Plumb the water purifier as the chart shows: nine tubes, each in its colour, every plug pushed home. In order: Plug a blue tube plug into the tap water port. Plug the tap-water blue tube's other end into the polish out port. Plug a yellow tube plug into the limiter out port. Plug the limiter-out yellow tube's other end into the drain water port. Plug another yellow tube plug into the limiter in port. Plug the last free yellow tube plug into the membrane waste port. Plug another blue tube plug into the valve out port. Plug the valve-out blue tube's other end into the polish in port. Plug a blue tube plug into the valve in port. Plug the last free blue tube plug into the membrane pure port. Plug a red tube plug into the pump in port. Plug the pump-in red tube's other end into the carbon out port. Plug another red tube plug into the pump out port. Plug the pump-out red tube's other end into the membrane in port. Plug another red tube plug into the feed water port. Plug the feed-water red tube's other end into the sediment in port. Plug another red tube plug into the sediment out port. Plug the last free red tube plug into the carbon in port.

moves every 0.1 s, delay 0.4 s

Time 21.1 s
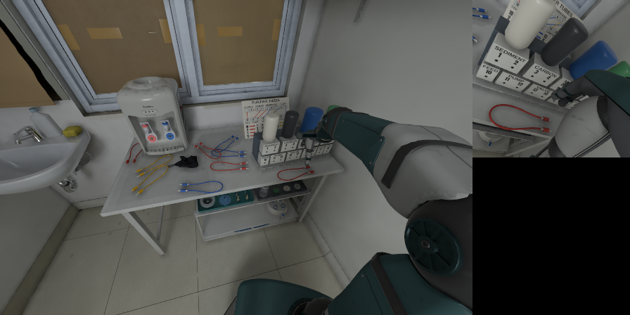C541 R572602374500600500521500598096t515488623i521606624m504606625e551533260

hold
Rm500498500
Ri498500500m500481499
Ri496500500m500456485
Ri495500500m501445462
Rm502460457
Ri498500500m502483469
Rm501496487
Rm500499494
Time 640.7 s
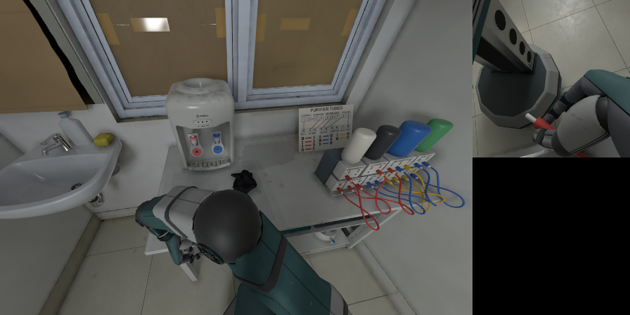C541 R469657302577560523471564429003t517534624i516559625m507545562e498555278

Rt500502500i500498500
Rt500499500i500502500
Rt500497500i499504500
Rt500494500i500507500m500500501
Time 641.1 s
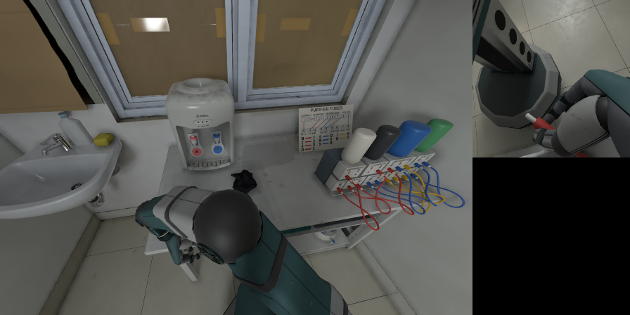C541 R469657302577560523471564429003t517534624i516559625m507545562e498555278

Rt499494500i500508500m500499505
Rm500497506
Rt499498500i500502500m500500506
Rt499499500m500500506
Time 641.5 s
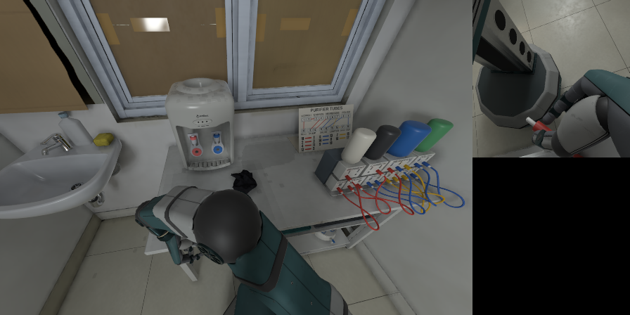C541 R469657302577560523471564429007t517531624i515562625m507545562e498555278

Rt499499500m500500503
R499497499m500500502
R496491495500498500500m500500502
R493483494501498501500
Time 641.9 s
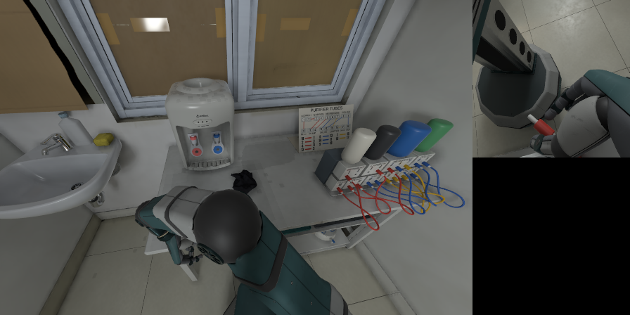C541 R469657302577560523471564429015t516526624i515568626m507544569e498555278

R492476499504500505500m500500502
R494475509507504510500m499500502
R500482523510511515500
R505491532512514517500m500500501
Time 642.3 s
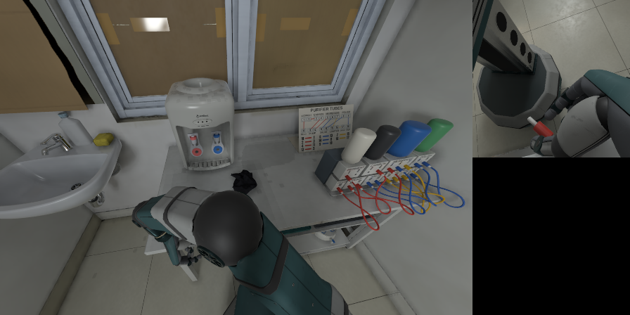C541 R468654300576560525472565429015t516526624i515568626m507543572e498555277

R506496530510513515500
R505497521508509510500
R502499510504505505500
hold
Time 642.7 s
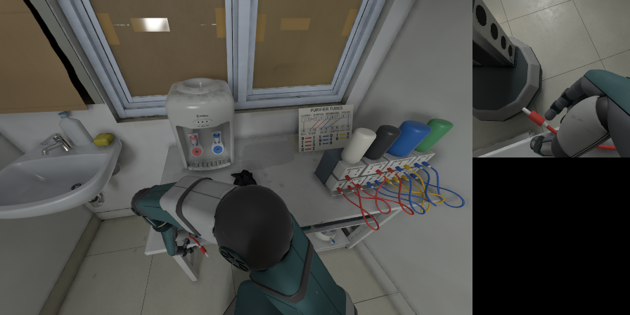C541 R466646307568569525454566441015t516526624i516568626m506543574e506548275

hold
hold
Ri500501500
Rt499494501i500508501m499501505
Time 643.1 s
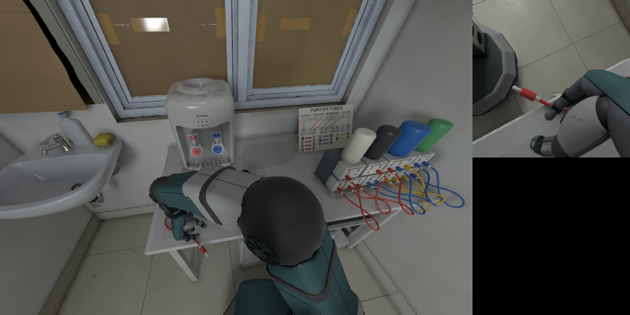C541 R467645315562575524440565453015t516525624i516568626m506543574e514544275

Rt499482502i500518502m499504524
Rt500471501i503530500m497528545
Rt501471498i504528497m496552542
Rt500479497i505518497m498552524
Rm501536506
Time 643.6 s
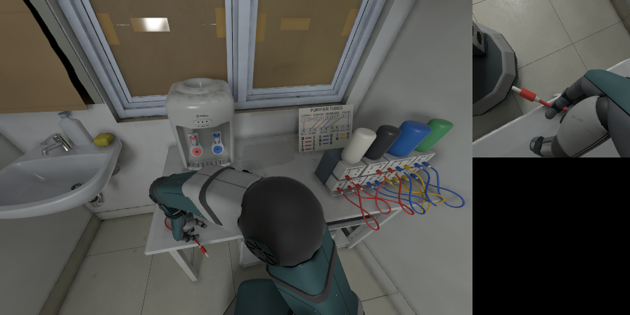C541 R467645314562575524440565453021t515522625i516573626m506543578e514544275

Rm502517500
hold
R500500499t500508501i500488501m501491499
R500500497t500516501i500484501m500489500
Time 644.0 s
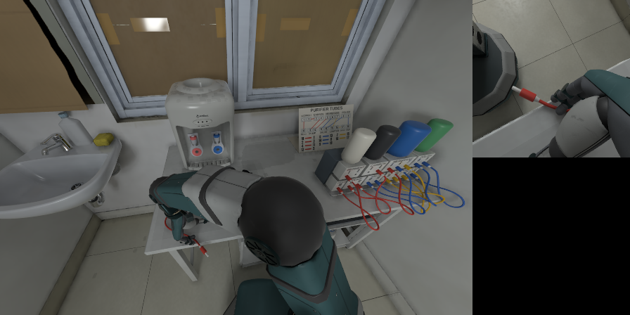C541 R467645314562575524440565453089t515492624i519602625m502589625e514544275

R500500494500501500500t500515501i500487500m500488500
R499500492500501499500t500512500i500489500m500488500
R499500491500501499500t500513500i500488500m500488500
R499500490500501499500t500513500i500488500m500488500
